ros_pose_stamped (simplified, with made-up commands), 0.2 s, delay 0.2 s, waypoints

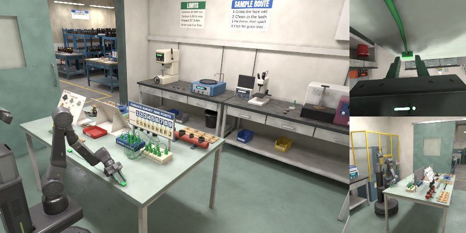R 363 -286 24, 2 -82 -57, 100 3 0, 34. Base. Camera -378 -1280 948, 73 58 -36, 63 -77 4
pose: {position: {x: 0.3631, y: -0.2858, z: 0.0235}, orientation: {x: 0.618, y: 0.636, z: -0.322, w: 0.332}}
gripper: {position: 0.0339}
base: {forward: 0.0000, left: 0.0000, turn_left: 0.000}

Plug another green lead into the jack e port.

pose: {position: {x: 0.3639, y: -0.2906, z: 0.0166}, orientation: {x: 0.619, y: 0.637, z: -0.319, w: 0.330}}
base: {forward: -0.0006, left: 0.0008, turn_left: 0.000}
